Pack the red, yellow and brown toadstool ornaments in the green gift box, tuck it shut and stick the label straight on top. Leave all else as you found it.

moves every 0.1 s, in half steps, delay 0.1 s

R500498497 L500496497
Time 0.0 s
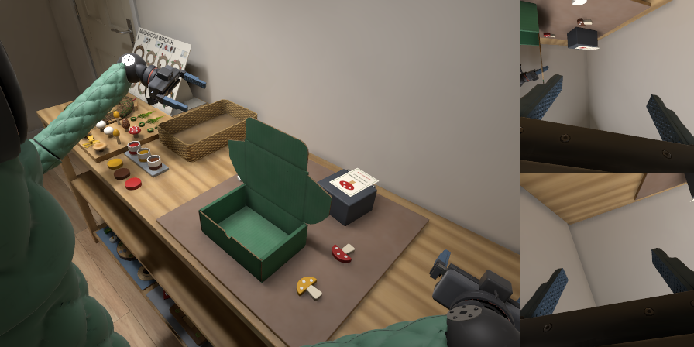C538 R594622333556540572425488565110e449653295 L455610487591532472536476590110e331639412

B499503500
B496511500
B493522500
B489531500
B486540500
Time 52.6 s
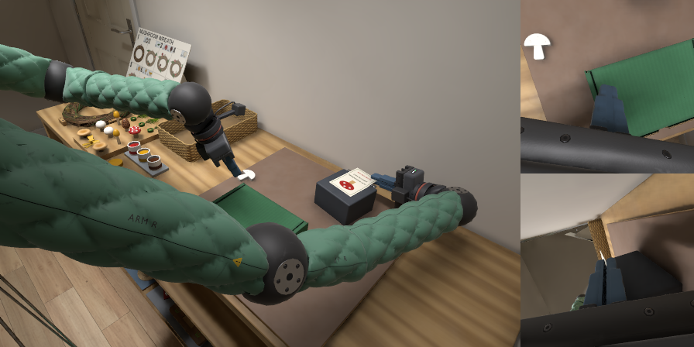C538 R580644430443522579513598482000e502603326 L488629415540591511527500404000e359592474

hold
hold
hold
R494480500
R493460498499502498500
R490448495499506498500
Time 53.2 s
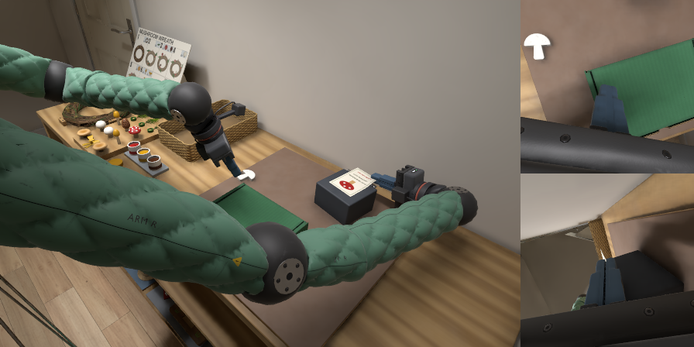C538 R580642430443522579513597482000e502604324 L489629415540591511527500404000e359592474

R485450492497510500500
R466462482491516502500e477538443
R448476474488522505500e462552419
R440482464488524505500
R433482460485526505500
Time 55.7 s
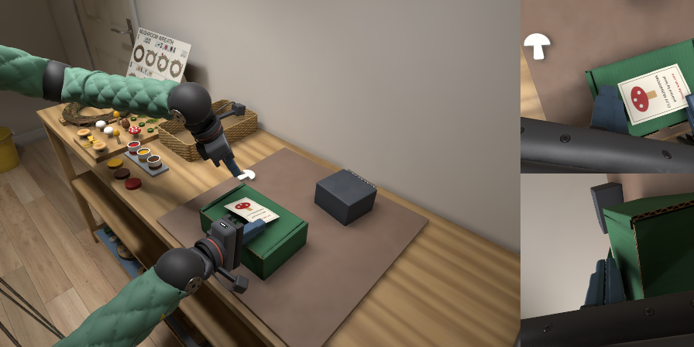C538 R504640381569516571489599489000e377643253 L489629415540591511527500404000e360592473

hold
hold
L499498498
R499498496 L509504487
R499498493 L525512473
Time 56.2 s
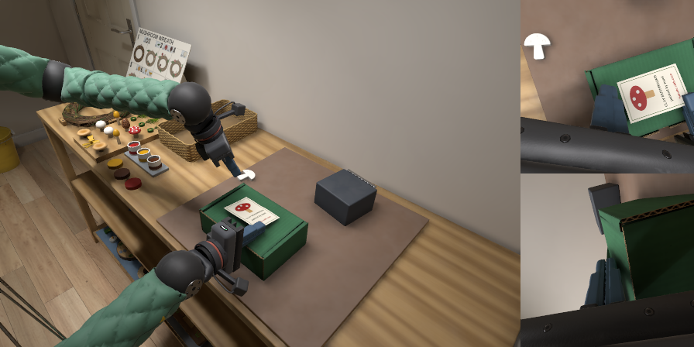C538 R503641381569516571489599489000e377643253 L489629414540591511527500404000e361592472

L540522458
R500496497 L549526450
R499496498 L549526453
L541526459e544506462
L525520471
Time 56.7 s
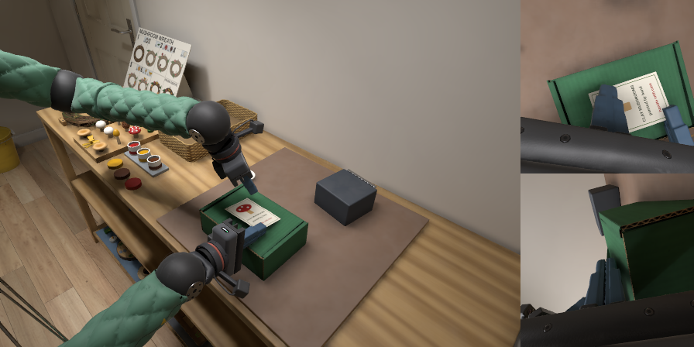C538 R504641380569516571489599489000e377643252 L501637402540591511527500404000e373595461

L514516483500500497500
L505516493
L500518494
L499516496
R497498500499500498512 L499516498
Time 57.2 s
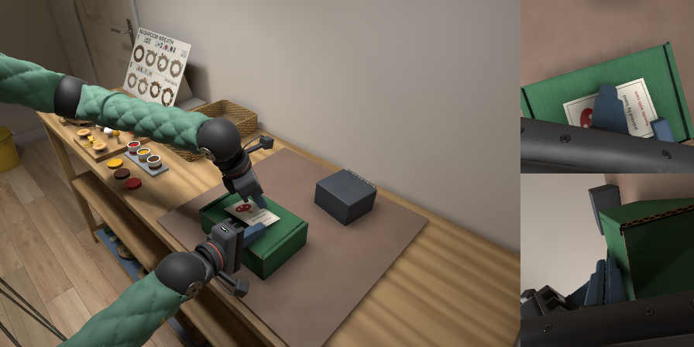C538 R504641380569516571489599489000e377642252 L504643399541591511527500404000e375598458

hold
R497496500 L498506501
hold
R497498497
R488496489
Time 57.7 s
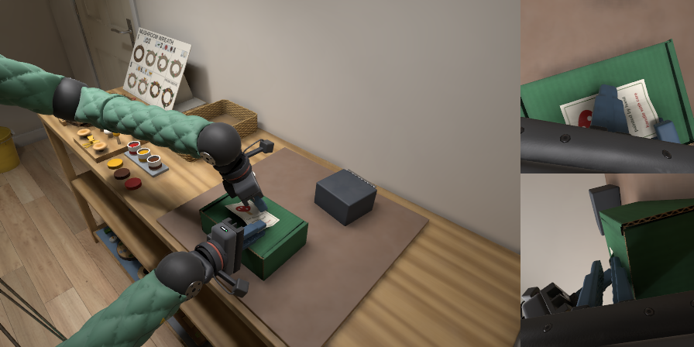C538 R504641380569516571489599489012e377643252 L504643399541591512527500404000e375598457

R478494477
R476490466
R482486460
R505474451
R527464440500500500540
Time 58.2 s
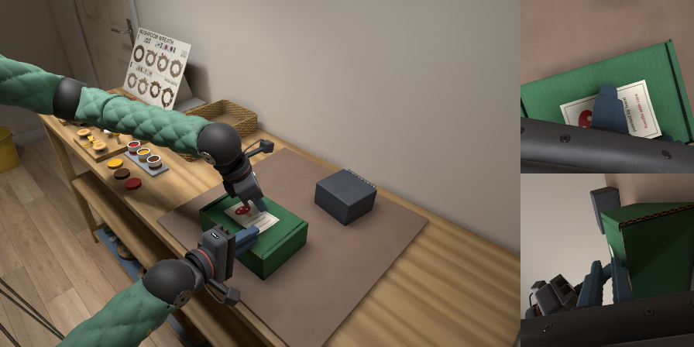C538 R500639373569516571489599489012e374638243 L504643399541591511527500404000e375598457

R541456431500500500540
R548450427500500500540
R546446428502500499540e562466425
R543446434502500499540e559464431
R534456447500500500539e545470451
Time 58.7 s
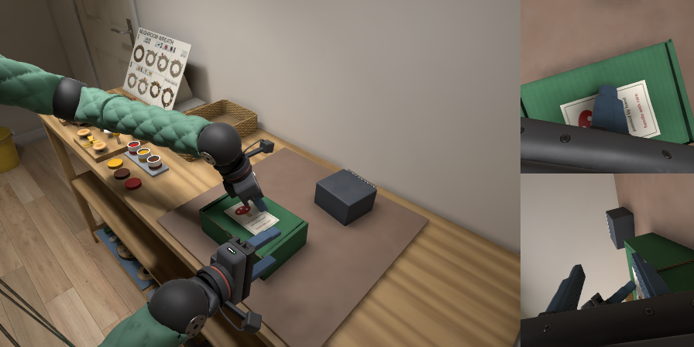C538 R512627353569516571489599489081e388628222 L504643399541591512527500404000e375598458

R522468465e531478468
R511482482e519490486
Re509500498
hold
hold
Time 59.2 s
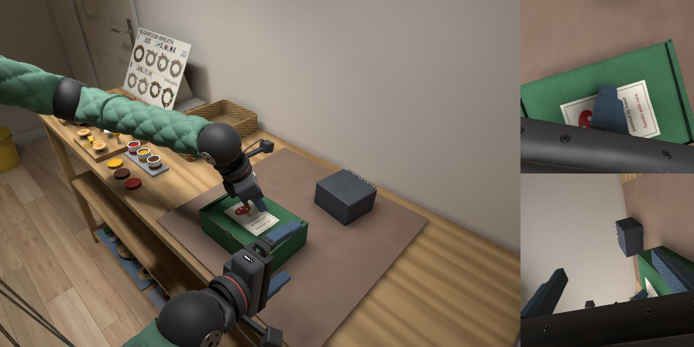C538 R516621346569516571489599489110e391625217 L504643399541591511527500404000e374598458

L497496500500498500514
L493486498500494500500
L487484491500482500500
L480490483500468500500e512512477
L472496474500458500500
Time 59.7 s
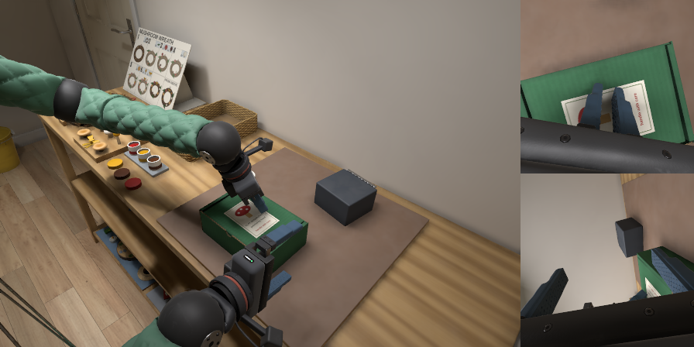C538 R516621347569516571489599489110e391625217 L503642397539591515537500407014e375600455

L466496473500452500500
L471498475502456499500
L479502481503468500500
L487510491501482502500
L495516497500494500540
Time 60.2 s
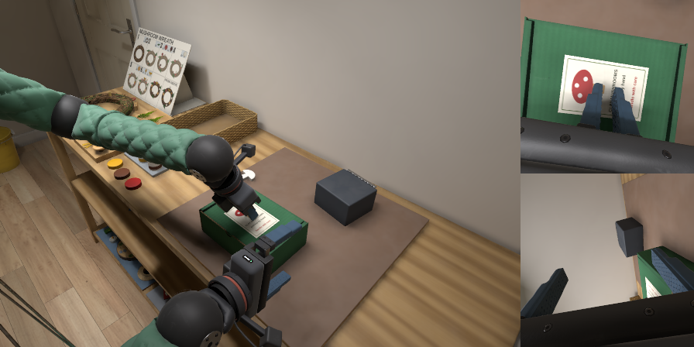C538 R516621346569516571489599489110e391625217 L496643391531591529568500426014e376607446

L497510500500498500540
L497504500500500500540
L497504503500500500540
L495504504500500500536
hold
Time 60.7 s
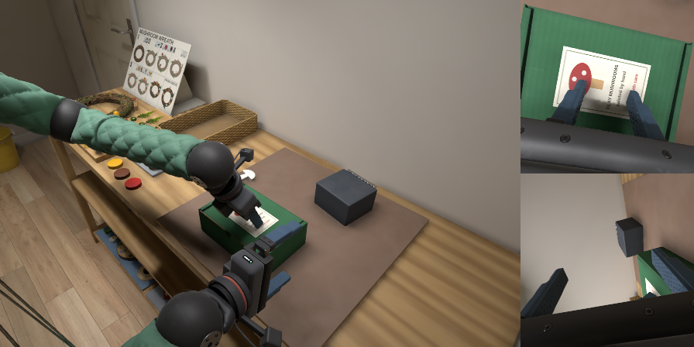C538 R516621346569516571489599489110e391625218 L496644391531591529569500428071e376608446

hold
hold
L498502501500500500460
L500494503500500500460e508492503
L502486506500500500460
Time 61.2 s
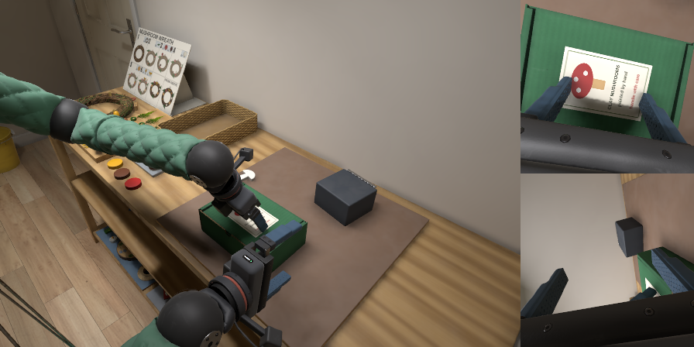C538 R516621346569516571489599489110e391625217 L496644391530591529569500428067e376607446

L513484515500500500460
L522488526500500500466
L525494529
L522500526
L510508515
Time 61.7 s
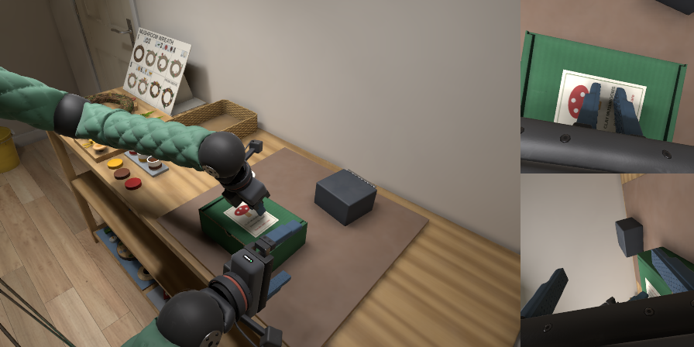C538 R516621347569516571489599489110e391625217 L502642398530591529569501428014e379605447

L502512506499500498540
L497508500500500500540
L497504500502500499540
L495504504500500500540
L498504501500500500535
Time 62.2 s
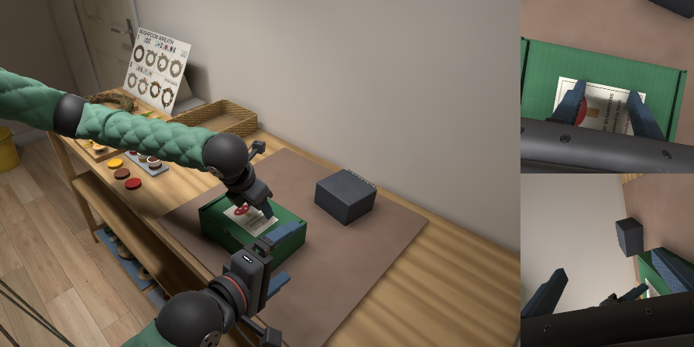C538 R516621346569516571489599489110e391625217 L503643398530591529569500427063e378605447

hold
hold
hold
hold
L497494500e505492503
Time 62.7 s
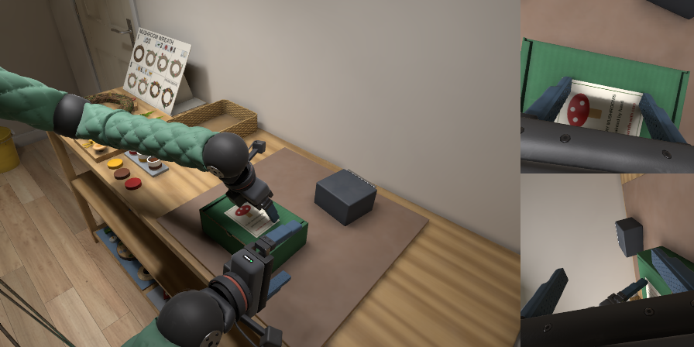C538 R516621347569516571489599489110e391625217 L503644398531591529569500428088e378605447

L497482500
L497464500
L492452499500500500521
L473450499
L449450502
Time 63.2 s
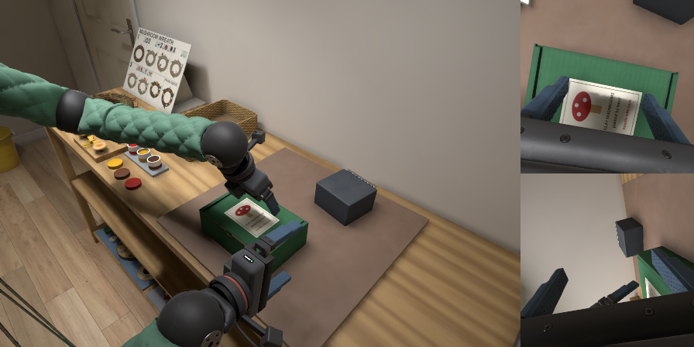C538 R516621346569516571489599489110e391625217 L501635398530591529569500428110e379602449

L426452503e463498534
L409456505e452500539
L402458506500500500500e446504539
L400460504e445506534
L405460503e450506530
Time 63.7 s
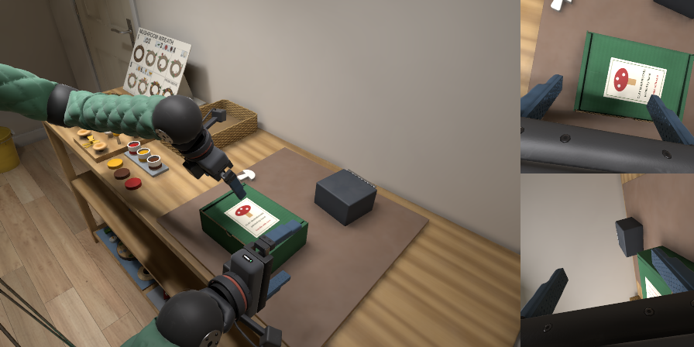C538 R516621347569516571489599489110e391625217 L477623400531590529569500427110e365603460

L409462502e451502529
L423468503
L449478502
L473488499
L490496501
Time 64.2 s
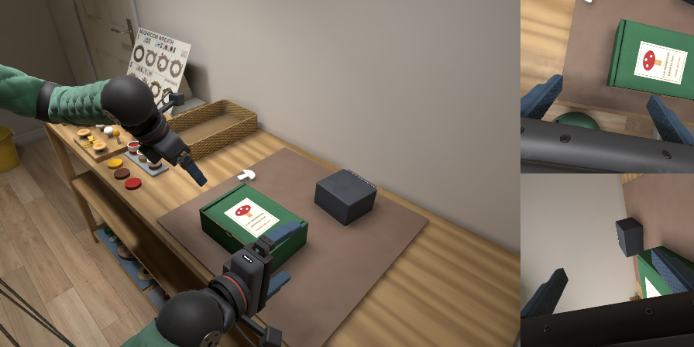C538 R516621346569516571489599489110e391625217 L461616401531591529569500427110e356604465

L497498500
hold
hold
hold
hold
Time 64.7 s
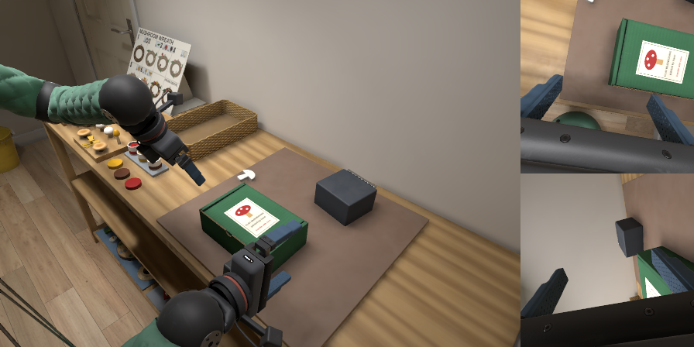C538 R516621347569516571489599489110e391625217 L460616401530591529569500427110e355604466

hold
hold
hold
hold
hold
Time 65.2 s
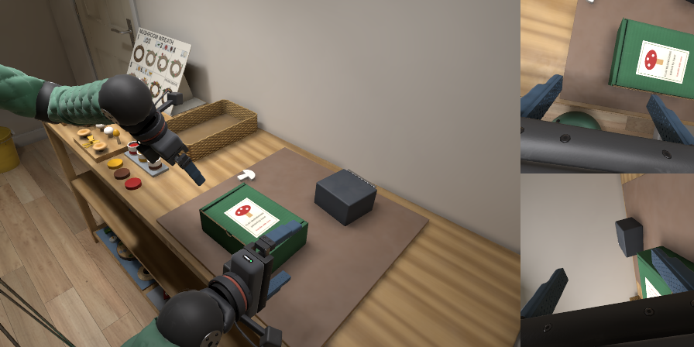C538 R516621347569516571489599489110e391625217 L460616401530591529569500427110e355604466

done
